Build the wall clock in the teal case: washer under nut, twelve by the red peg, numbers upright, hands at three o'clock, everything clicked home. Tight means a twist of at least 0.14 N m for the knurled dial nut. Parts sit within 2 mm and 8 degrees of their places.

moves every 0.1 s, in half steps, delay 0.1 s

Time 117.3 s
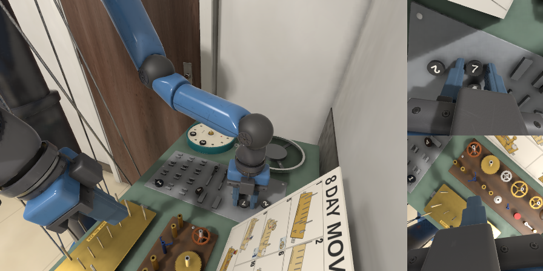C534 R463575302541589520543500410000e381554335 L524617340500600500403500523030e466543392

hold
hold
hold
L500480500
L498458504500498500500
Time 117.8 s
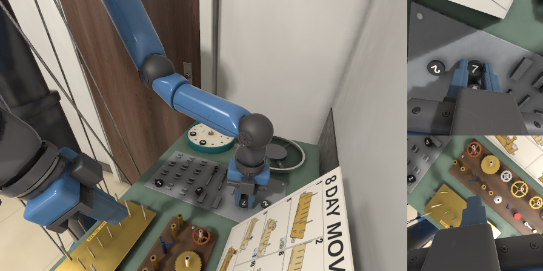C534 R463575302541589520543500410000e381554335 L524616340500600500403500523024e466543392

L492446527500488500500
L484446553500476500500
L475462576500468502500
L470484590502464502500
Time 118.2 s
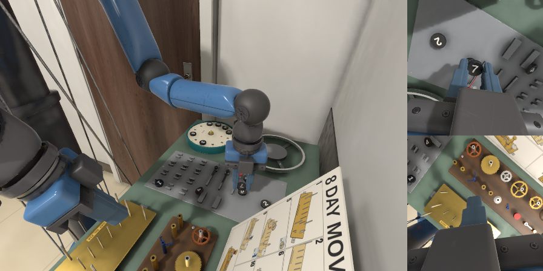C534 R463575302541589520543500410000e381554335 L522605348500600500401500510023e461547398

L471496594502462502500
L471500596502462502500
L469502596502462500500
L469502594500462500500
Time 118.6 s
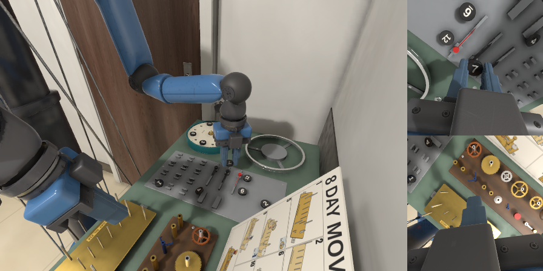C534 R463575302541589520543500410000e381554335 L516604369499600500402499481023e451553410

L469500594500464502500
L471500594502464502500
L471502594502462500500
L471502594502462500500
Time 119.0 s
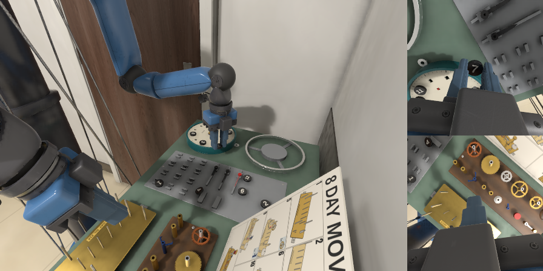C534 R463575302541589520543500410000e381554335 L509604390499600500411499454023e438556421

L471500594502464500500
L471500594502464500500
L471500594502462502500
L471500594502462502500
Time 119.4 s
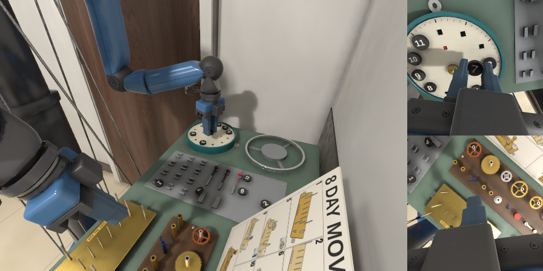C534 R463575302541589520543500410000e381554335 L502604411499600500428499430023e426557425

L473500594502464500500
L472502590504464500500
L477504572504470502500
L485506549502478500500
